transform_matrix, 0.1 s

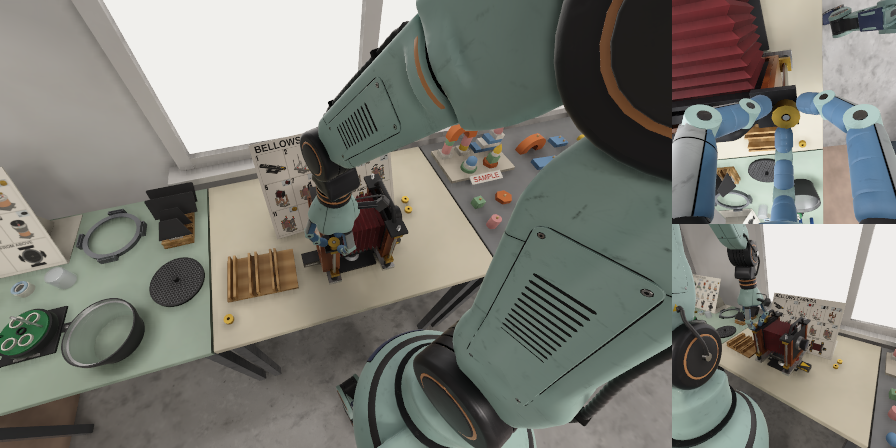R 308 40 256, 0 0 -100, -64 77 0, 27, tips 0 -21 146, 20 10 147, -18 11 146. Base. Camera 33 177 771, 50 -26 -83, -46 -89 0
matrix: -0.768 -0.640 0.002 0.308 -0.640 0.768 0.005 0.040 -0.005 0.002 -1.000 0.256; gripper: 0.027; thumb: 0.000 -0.021 0.146; index: 0.020 0.010 0.147; middle: -0.018 0.011 0.146
base: 0.000 0.000 0.000

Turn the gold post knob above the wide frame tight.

matrix: -0.644 -0.765 0.003 0.309 -0.765 0.644 0.005 0.040 -0.006 0.001 -1.000 0.256; gripper: 0.028; index: 0.020 0.011 0.147; middle: -0.019 0.011 0.146
